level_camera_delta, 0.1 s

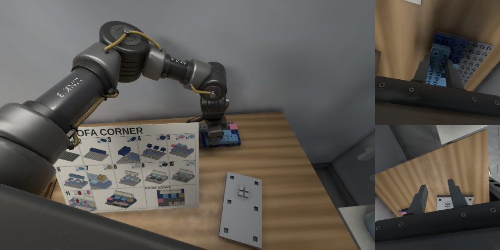R 442 404 189, 0 100 0, -4 0 -100, 42. L 104 598 401, 12 99 1, -7 0 100, 31. Base. Head 15 52. Camera 645, 0 79 62, 100 0 0

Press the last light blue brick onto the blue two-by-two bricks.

R500500500 L500500499499500500512 B500500500
